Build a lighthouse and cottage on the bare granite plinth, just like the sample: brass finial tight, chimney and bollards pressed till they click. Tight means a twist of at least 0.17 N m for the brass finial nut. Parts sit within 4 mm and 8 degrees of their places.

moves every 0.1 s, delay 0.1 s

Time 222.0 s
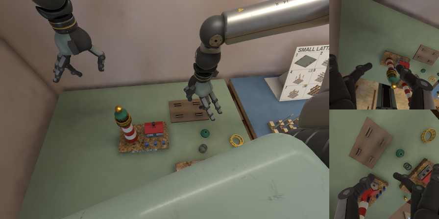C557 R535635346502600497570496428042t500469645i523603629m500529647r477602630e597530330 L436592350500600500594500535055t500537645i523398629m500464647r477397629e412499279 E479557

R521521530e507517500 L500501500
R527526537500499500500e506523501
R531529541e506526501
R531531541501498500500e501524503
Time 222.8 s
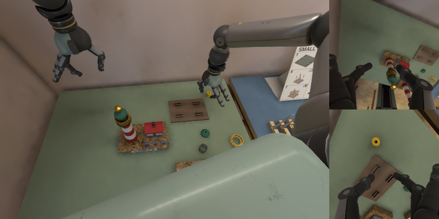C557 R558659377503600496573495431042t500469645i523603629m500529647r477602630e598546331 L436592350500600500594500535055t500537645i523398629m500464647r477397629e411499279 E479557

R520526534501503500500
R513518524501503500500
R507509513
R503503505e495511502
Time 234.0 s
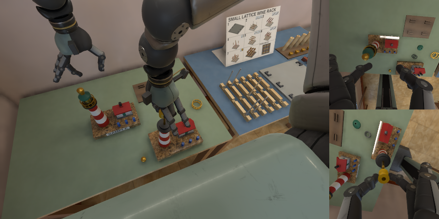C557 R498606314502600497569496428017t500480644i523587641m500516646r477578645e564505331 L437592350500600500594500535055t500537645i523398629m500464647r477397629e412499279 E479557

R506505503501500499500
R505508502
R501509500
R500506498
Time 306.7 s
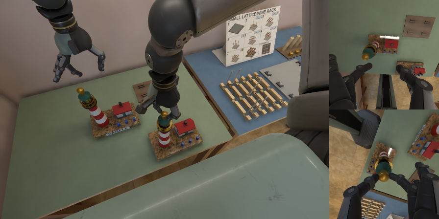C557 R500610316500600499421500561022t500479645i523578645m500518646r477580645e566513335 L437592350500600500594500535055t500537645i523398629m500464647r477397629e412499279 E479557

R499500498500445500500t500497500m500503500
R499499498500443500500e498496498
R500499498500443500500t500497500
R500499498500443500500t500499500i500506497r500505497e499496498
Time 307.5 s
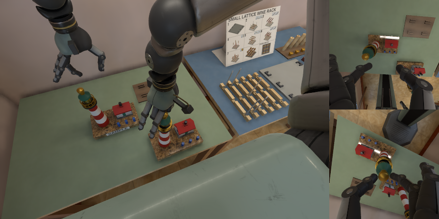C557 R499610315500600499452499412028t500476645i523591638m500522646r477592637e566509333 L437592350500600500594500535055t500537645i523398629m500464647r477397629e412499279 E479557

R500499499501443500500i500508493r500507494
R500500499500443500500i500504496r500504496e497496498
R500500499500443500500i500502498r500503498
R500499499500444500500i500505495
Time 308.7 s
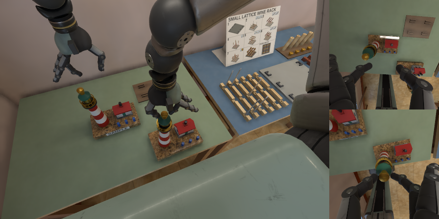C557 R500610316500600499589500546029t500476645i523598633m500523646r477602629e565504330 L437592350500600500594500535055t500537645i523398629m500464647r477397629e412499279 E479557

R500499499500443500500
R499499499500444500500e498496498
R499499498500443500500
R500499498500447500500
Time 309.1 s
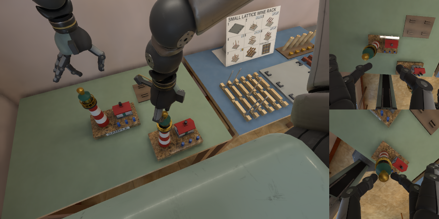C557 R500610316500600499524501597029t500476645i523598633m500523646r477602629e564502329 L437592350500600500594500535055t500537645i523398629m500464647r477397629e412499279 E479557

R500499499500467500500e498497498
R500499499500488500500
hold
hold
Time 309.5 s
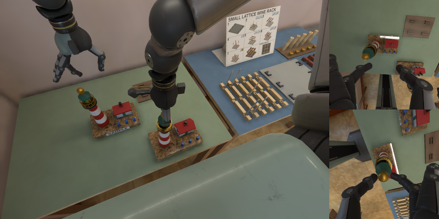C557 R500610316500600499484501599029t500476645i523598633m500523646r477602629e564501328 L437592350500600500594500535055t500537645i523398629m500464647r477397629e412499279 E479557

Rt500502500m500499500
R500500499500502500500t500505500m500496500
R500500499500503500500
R500499499500506500500t500505500m500496500
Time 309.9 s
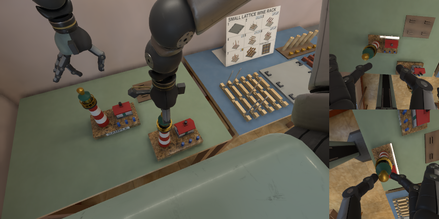C557 R500610316500600499486501599024t500478645i523598633m500520646r477602629e564501328 L437592350500600500594500535055t500537645i523398629m500464647r477397629e412499279 E479557

R500499499500517500500t500499500m500496500
R500499499500529500500t500499500m500496500
R500499499501543500500t500502500m500499500
R501500499501553500500t500508498i500503497m500492497r500499501e500504503
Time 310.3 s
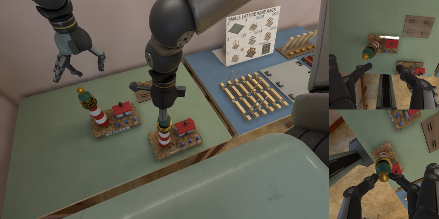C557 R500610316500600499518501598022t500478645i523598633m500518647r477602629e564502329 L437592350500600500594500535055t500537645i523398629m500464647r477397629e412499279 E479557

R501500498500557500500t500513496i500501500m500486494r500496504
R500500498500558500500t500515495i500497502m500481492r500492506e501504503
R500499499500558500500t500513495i500495504r500492506
R500499499500558500500t500513495i500494505r500494505
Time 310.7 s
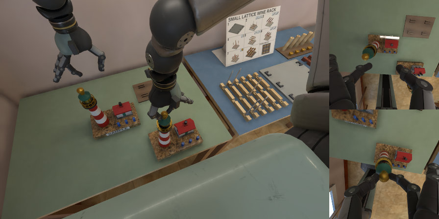C557 R500610316500600499591500542018t500481645i523595635m500517646r477595635e565504330 L437592350500600500594500535055t500537645i523398629m500464647r477397629e412499279 E479557

R500499498500558500500i500493505r500493504e500505503
R500499498500558500500r500493504
R500499498501558500500r500493504
R500499498500558500500i500496502r500493504e499504502
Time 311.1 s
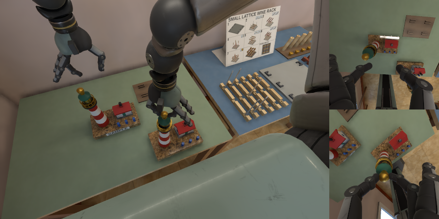C557 R500610316500600499590500457018t500481645i523589640m500517646r477588640e566506331 L437592350500600500594500535055t500537645i523398629m500464647r477397629e412499279 E479557

R500499498500557500500i500496502r500493504
R500499498500557500500i500496502r500493504
R500499498500558500500i500495502r500494503e500505502
R499499498500554500500
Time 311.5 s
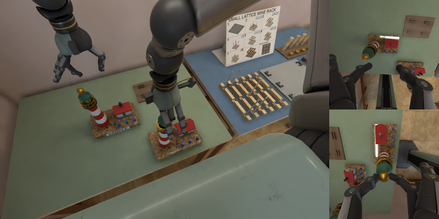C557 R500610316500600499525499403018t500481645i523584642m500517646r477581644e566508332 L437593350500600500594500535055t500537645i523398629m500464647r477397629e412499279 E479557

R499499498500534500500i500495502r500497501
Ri500496502
hold
hold
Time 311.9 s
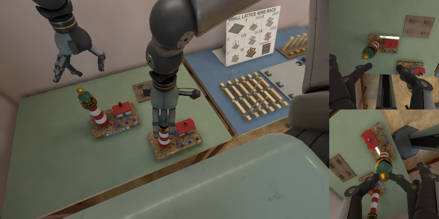C557 R500610316500600499496499400018t500481645i523579645m500517646r477577645e566509333 L437592350500600500594500535055t500537645i523398629m500464647r477397629e412499279 E479557

hold
R500499499500501500500t500516494m500477490r500501500
R500499499500503500500t500525488i500502499m500465481r500503499
R499499499500507500500t500528486i500501499m500461476r500501499
R499499499501512500500t500528485m500460475
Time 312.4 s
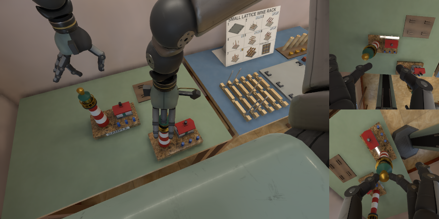C557 R500610316500600499493499400017t500481645i523579645m500516646r477579645e566509333 L437592350500600500594500535055t500537645i523398629m500464647r477397629e412499279 E479557

R499499499501516500500i500499500r500499500
R499499498500519500500e498499500
R499499498500520500500i500499501r500499501
R499499498500520500500
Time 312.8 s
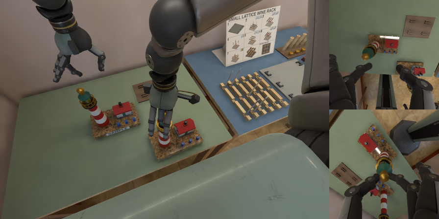C557 R500610316500600499468499405017t500482644i523578644m500516646r477578644e566509333 L437593350500600500594500535055t500537645i523398629m500464647r477397629e412499279 E479557

R499499498500520500500
R499499499500520500500
R499499499501520500500
R499499498501520500500
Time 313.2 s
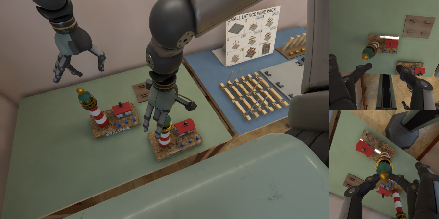C557 R500610316500600499442499419017t500482644i523578645m500516646r477578645e566510333 L437593350500600500594500535055t500537645i523398629m500464647r477397629e412499279 E479557

R499499498500520500500
R499499499500520500500e499499499
R499499499500520500500
R499499498500520500500
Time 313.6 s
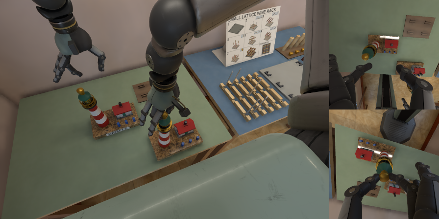C557 R500610315500600499420499440017t500482644i523578645m500516646r477578645e566510333 L437592350500600500594500535055t500537645i523398629m500464647r477397629e412499279 E479557

R499499499500519500500
R499499499500519500500
R499499499500520499500
R499499499501520499500
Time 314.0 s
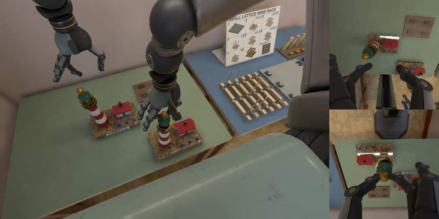C557 R500610316500600499406499466017t500482644i523578645m500516646r477578645e566511334 L437592350500600500594500535055t500537645i523398629m500464647r477397629e412499279 E479557

R499499499501520500500
R499499499500520500500e500499500
R499499499500520500500
R499498499500520500500
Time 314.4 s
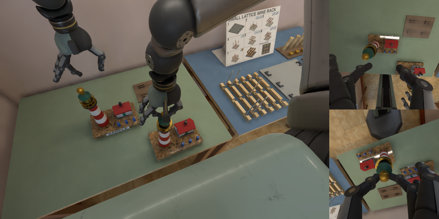C557 R500610316500600499400500491017t500482644i523578645m500516646r477578645e566511334 L437592350500600500594500535055t500537645i523398629m500464647r477397629e412499279 E479557

R499498499500520500500
R499499499500520500500
R499499499501520500500
R499498499501520500500
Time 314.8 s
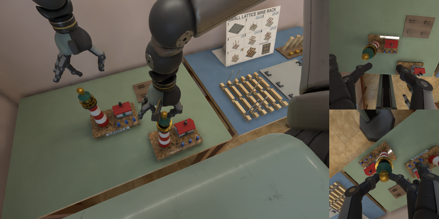C557 R500610316500600499403500525017t500482644i523578645m500516646r477578645e566513335 L437592350500600500594500535055t500537645i523398629m500464647r477397629e412499279 E479557

R499498499500520500500
R499499499500520500500e499499500
R499499499500520500500
R499498499500519499500
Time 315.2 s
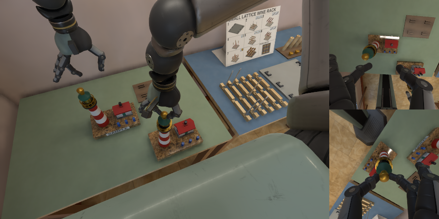C557 R499610316500600499415500552017t500482644i523578645m500516646r477578645e566513335 L437592350500600500594500535055t500537645i523398629m500464647r477397629e412499279 E479557

R499498500500512500500
hold
R499498499500501500500
hold
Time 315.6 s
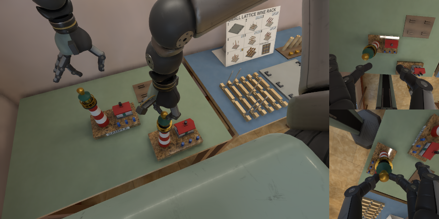C557 R499610316500600499423500564017t500482644i523578645m500516646r477578645e566513335 L437592350500600500594500535055t500537645i523398629m500464647r477397629e412499279 E479557

Rt500522490m500469484
Rt500508497m500488496
R499499499501499500500t500499500m500500501
Rm500501500
R500499499500499500500
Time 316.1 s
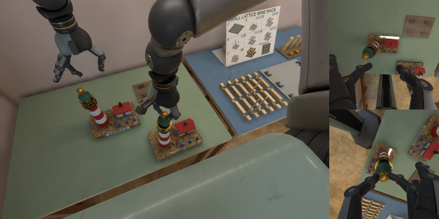C557 R499610316500600500422500563020t500479645i523578645m500517647r477578645e566513335 L437593350500600500594500535055t500537645i523398629m500464647r477397629e412499279 E479557

R500499499500498500500t500500499m500501499
R500499499500496500500t500498499m500503499
R500499499500490499500t500497499m500504499
R500500498500481499500m500503500
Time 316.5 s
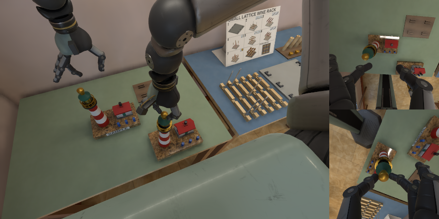C557 R499610316500600499419500559024t500478645i523578645m500519646r477578645e566513335 L437593350500600500594500535055t500537645i523398629m500464647r477397629e412499279 E479557

R500500498500466500500e499498499
R500500498500453500500t500499501i500512494m500501501r500512494
R500499498500448500500i500514492m500501501r500514492
R500499498500446500500i500517489r500517490e499496498
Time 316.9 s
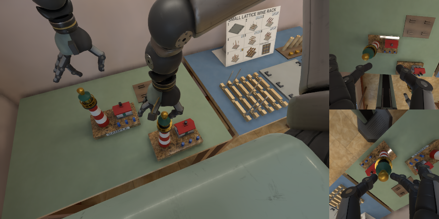C557 R499610316500600499400500507029t500476644i523583643m500522646r477583643e566512334 L437593350500600500594500535055t500537645i523398629m500464647r477397629e412499279 E479557

R500499498500447500500i500515489m500501500r500513491
R500499498500451500500r500511492
R500500499500468500500i500507495r500508494
R500500499500488500500i500504497
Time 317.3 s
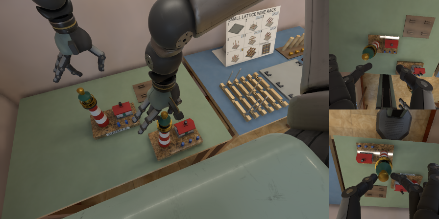C557 R499610315500600499421499438030t500475645i523599632m500523646r477598633e566511334 L437592350500600500594500535055t500537645i523398629m500464647r477397629e412499279 E479557

hold
Rr500501499
Rt500502500m500499500
Rt500505500m500496500
Rt500505500
R500499499500501500500t500505500m500496500
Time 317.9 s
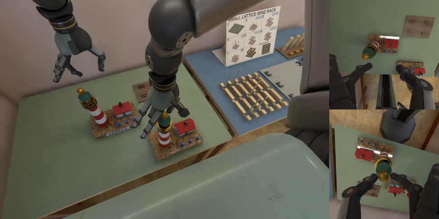C557 R499610315500600499424499435028t500477645i523603629m500522646r477602629e566511334 L437593350500600500594500535055t500537645i523398629m500464647r477397629e412499279 E479557

Rt500500499m500496501e499497498
R500499498500502500500m500496500
R499499498500503500500t500501500m500499500
R500499499500505500500t500513496i500499501m500485494r500497502
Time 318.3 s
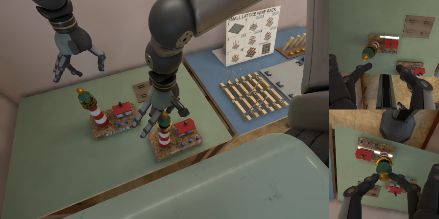C557 R499610316500600499423499436022t500478645i523603629m500518647r477603629e566510333 L437592350500600500594500535055t500537645i523398629m500464647r477397629e412499279 E479557

R500500499500507500500t500524491i500496504m500471485r500494505
R500500499500513500500t500530485i500493506m500461475r500494505
R500499499500518500500i500492506r500494505
R499499498500520500500t500528486i500493505m500461476r500494505
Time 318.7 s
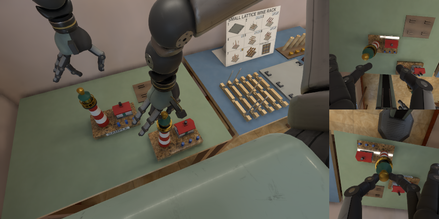C557 R499610316500600499414499449017t500481644i523598633m500516646r477597634e566511334 L437592350500600500594500535055t500537645i523398629m500464647r477397629e412499279 E479557

R499499498500519500500i500494505r500493505
R499499498500514500500i500493504r500493504
R499499498501510500500i500493504r500493504
R500499497501508500500i500493504r500493504
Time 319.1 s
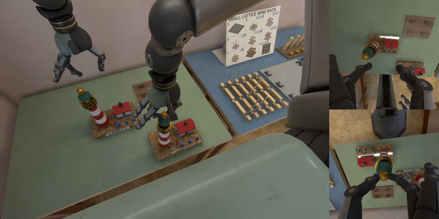C557 R499610316500600499404500471017t500482644i523590639m500516646r477589639e566511334 L437592350500600500594500535055t500537645i523398629m500464647r477397629e412499279 E479557

R499499498500500500500i500493504r500493504
Ri500493504r500493504
hold
Rr500496502
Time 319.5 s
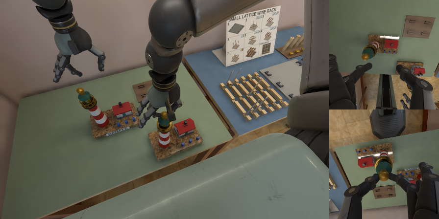C557 R499610316500600499404499472017t500482644i523582644m500516646r477582643e566512334 L437592350500600500594500535055t500537645i523398629m500464647r477397629e412499279 E479557

hold
Rt500527487i500498500m500463478
Rt500513495i500499500m500481492r500499500
Rt500499500i500501500m500499500r500501499
Rm500501500
Ri500501500
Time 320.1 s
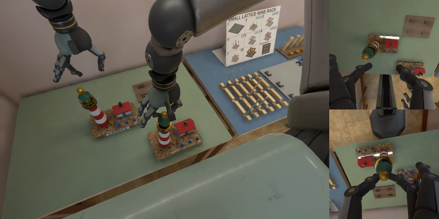C557 R499610316500600499404499472019t500480645i523580644m500517646r477579645e566512334 L437592350500600500594500535055t500537645i523398629m500464647r477397629e412499279 E479557

Rt500500499m500501500r500501500
Rm500501500
R500496498t500496500i500503498m500506500r500503499
R500491498t500491500i500512493m500510500r500512493
R500485499t500486500i500517489m500512500r500514492
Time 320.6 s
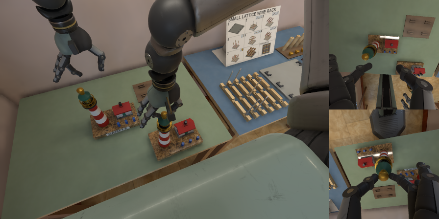C557 R499610316500600499404500472023t500478644i523580644m500519646r477581644e566511334 L437592350500600500594500535055t500537645i523398629m500464647r477397629e412499279 E479557

R500481499t500486500i500516489m500513500r500513491
R496479493t500488500i500512491m500512500r500512491
R489478485i500508494r500505495
R481477476i500505496r500508493
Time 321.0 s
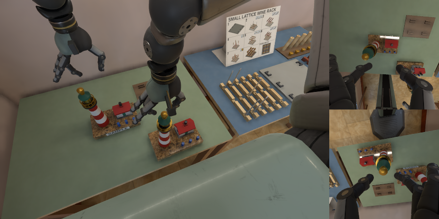C557 R498601314500600499404499472054t500463645i523599632m500534646r477596635e566506331 L437592350500600500594500535055t500537645i523398629m500464647r477397629e412499279 E479557

R473475470r500507494e471479490
R474477470r500506495
R480481474i500501499
R489486481
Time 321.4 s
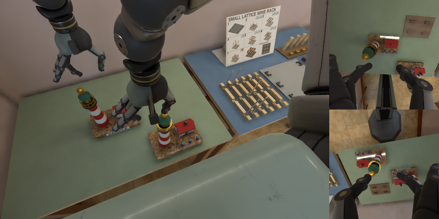C557 R488591303500600500404500472059t500461645i523601631m500537646r477602630e555498327 L437592350500600500594500535055t500537645i523398629m500464647r477397629e412499279 E479557

R495489486
R499494491
hold
R500499498
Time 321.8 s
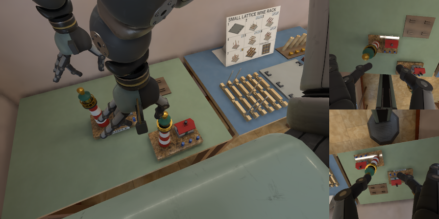C557 R486588298500600499404500472059t500460645i523601631m500538646r477602629e553496326 L437592350500600500594500535055t500537645i523398629m500464647r477397629e412499279 E479557

hold
hold
hold
hold
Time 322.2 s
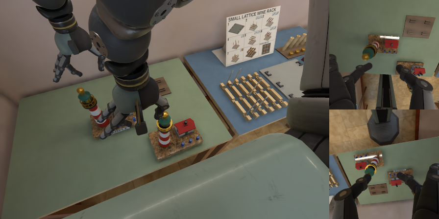C557 R486588298500600499404500472059t500460645i523601631m500538646r477602629e553496326 L437592350500600500594500535055t500537645i523398629m500464647r477397629e412499279 E479557

hold
hold
hold
hold
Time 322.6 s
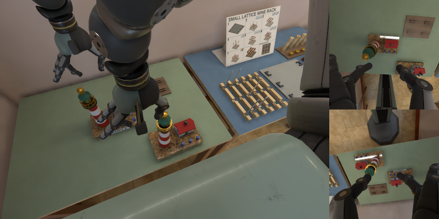C557 R486588298500600499404500472059t500460645i523601631m500538646r477602629e553496326 L437592350500600500594500535055t500537645i523398629m500464647r477397629e412499279 E479557

hold
hold
hold
hold
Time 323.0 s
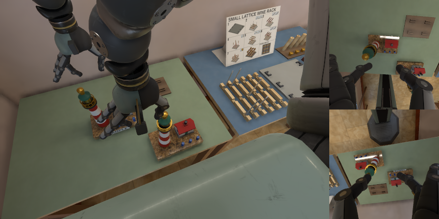C557 R486588298500600499404500472059t500460645i523601631m500538646r477602629e553496326 L437592350500600500594500535055t500537645i523398629m500464647r477397629e412499279 E479557

done
